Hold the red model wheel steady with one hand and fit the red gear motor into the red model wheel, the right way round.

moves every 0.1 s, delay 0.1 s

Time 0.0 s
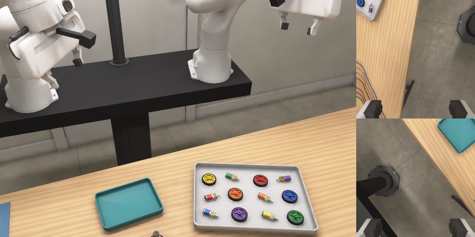C537 R436593416527596496469505405080e316533473 L576585460492596475451518585080e522512575

hold
L495507488500502502500
L487517469500505506500
L481526455501507508500
L480526453501507508500
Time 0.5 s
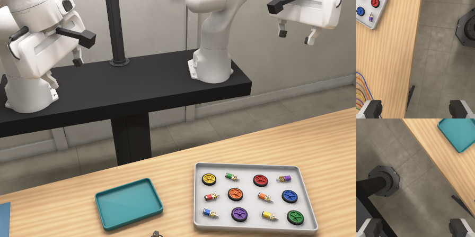C537 R436593416526596496469504405080e316533473 L570593446482596477456513589080e529510564

L480525454500507508500
L481526454499507509500
L481526454499507509500
L481525454500508509500
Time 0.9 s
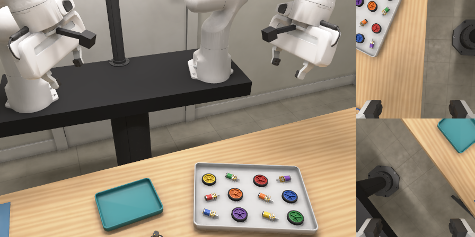C537 R435593416526596496469504405080e316533473 L562603429470593479463509593080e539511543

L480525454500508509500
L480526453499507509500
L481526454499507508500
L482525454499507508500
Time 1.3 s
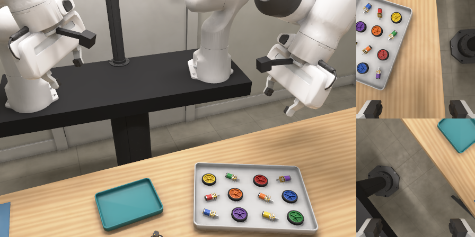C537 R435593416526596496469504405080e316533473 L554614409456589485474504596080e546520521

L480525454500507509500
L480525453500506509500
L481526453499506509500
L482525454499507509500
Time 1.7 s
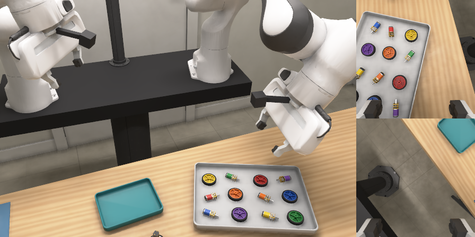C537 R436593416526596496469504405080e316533473 L545625388444582491484500599080e551536502

L487519467499505507500
L494509485
hold
R500500500
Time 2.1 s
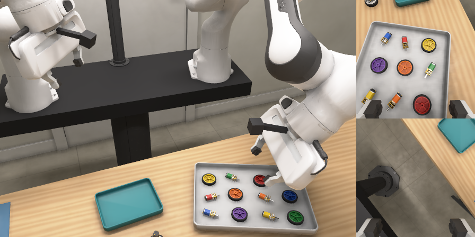C537 R435593416526596496469505405080e316533473 L541630380439579493489500599080e553547494

L500501500500500500500
Re505491508
Re514479520
Re520473527
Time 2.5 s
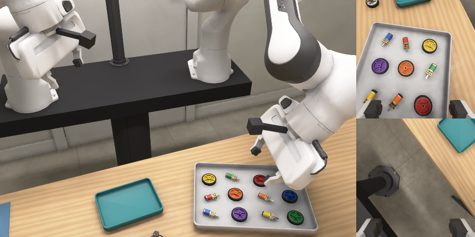C537 R436593416526596496469505405080e319529477 L542630380439579493489500599080e553547494

Re523474529
R499500499e524477528
Re524480527
Re523483524
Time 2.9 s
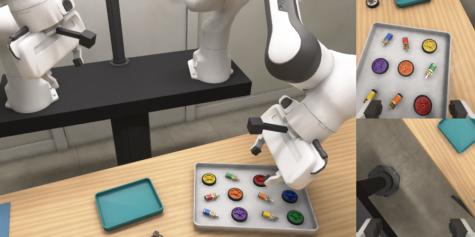C537 R435592416526596496469505405080e329518489 L542630380439579493489500599080e553547494

Re515490515
hold
L500500500
hold
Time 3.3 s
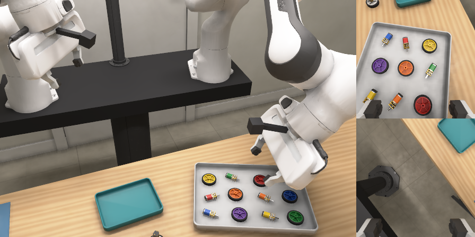C537 R435593416526596496469505405080e333516492 L542630380439579493489500599080e553547494

hold
R508505502497506497460 L501502501500492500460
R516509504495513495500 L502504502500484500500
R519511506494516494500 L502503503500481500500
R519511504493516493500 L502504502500481500500
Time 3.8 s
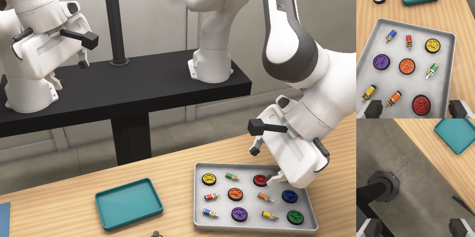C537 R440595417530595488457502410069e337514494 L542631380440579484474500596059e552542497

R519511504493515493500 L502504502500482500500
R519511505493515493500 L503504502500482499500
R518511504493515493500 L503505503500481499500
R518511505493515494500 L501505503500482500500
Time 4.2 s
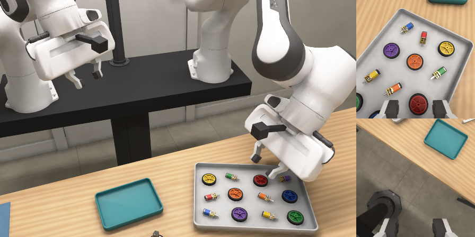C537 R448600418534589471437499423040e348511498 L543633381448579468447500585040e549537500

R519511504493515494500 L502505502500482500500
R519511505493514493500 L502505503500483499500
R517510505494513493500 L501502502500490499500
R516510504495512494500
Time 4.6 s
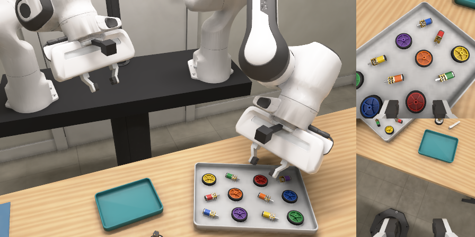C537 R457605421533582452419499441040e361510501 L544635383458579455427500568040e547535502

R511507502497509496500 L501500499500500500500
R504504501 L499500500
hold
hold
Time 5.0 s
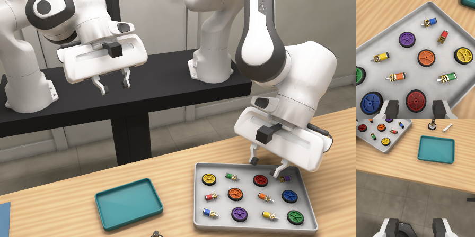C537 R460607421532579448415500448040e365510500 L544635383458579455427500568040e547535502

L500502500
L499511500500499500500
L500520500500498500500
L500521500
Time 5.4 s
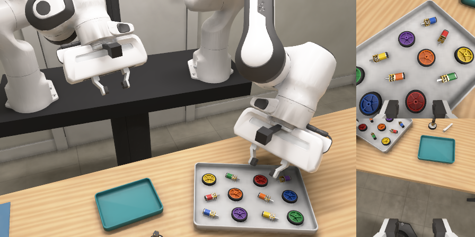C537 R460607421532579448415500448040e365510500 L544639383459579454426500567040e547537500

L501515500
L500509500
L500507500
hold
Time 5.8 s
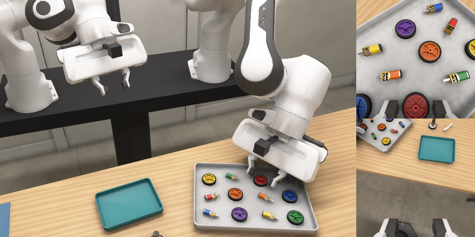C537 R460607421532579448415500448040e365510500 L544644383459579454426500567040e548539498

hold
L500500500500500500460
hold
hold
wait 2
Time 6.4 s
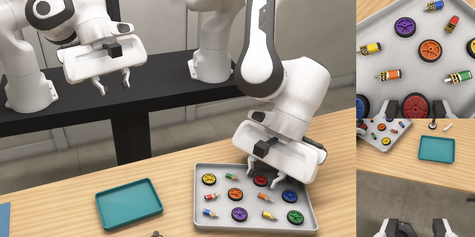C537 R460607421532579448415500448040e365510500 L544644383459579454426500567033e548539498

hold
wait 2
L500498500500503500500
L500496500500507500500
L501495500500512500500
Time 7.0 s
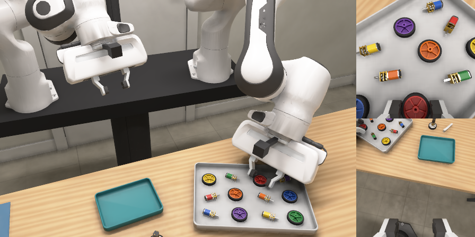C537 R460607421532579448415500448040e365510500 L544643383457579456429500570033e548539498

L500496501500516500500
L500498501500518500500
L499499501500518500500
L500500501500518501500
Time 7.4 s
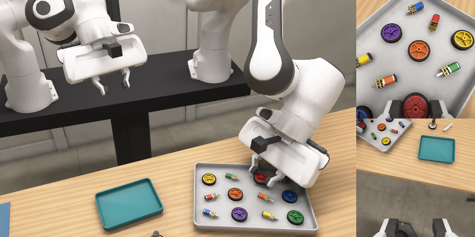C537 R460607421532579448415500448040e365510500 L544642383447579469450500587033e551541497

L500500501500518501500
L501500500500518500500
L499500500500518500500
L500500501500518500500
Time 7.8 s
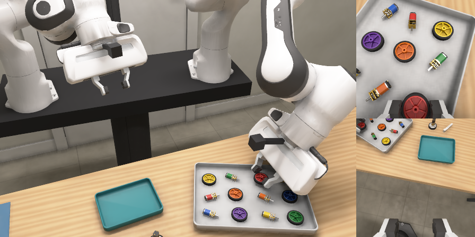C537 R460607421532579448415500448040e365510500 L544642383441579483473500596033e554546494

L500500501500518501500
L500500501500518501500
R500500500 L500501500500518500500
L500502500500518500500
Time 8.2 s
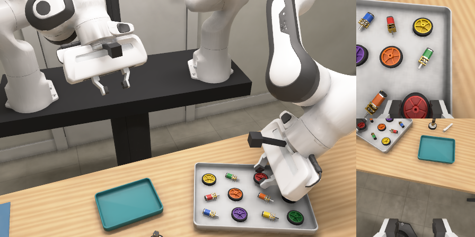C537 R460607421532579448415500448040e365510500 L544642384439579502504501600033e556553491

L500503501501518500500
L500503501501518500500
L499503500500518500500
L499503500500515500500
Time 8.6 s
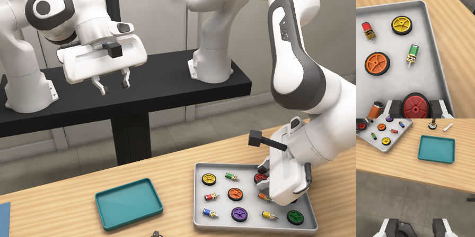C537 R460607421532579448415500448040e365510500 L544643384441579517528500596033e555563486

L500503501500511500500
L501502501500506501500
L500501500
hold
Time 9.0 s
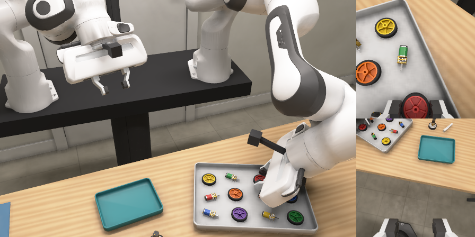C537 R460607421532579448415500448040e365510500 L544644384444579526542500591033e555569484

hold
L500500500500500500510
L500500500500500500507
hold
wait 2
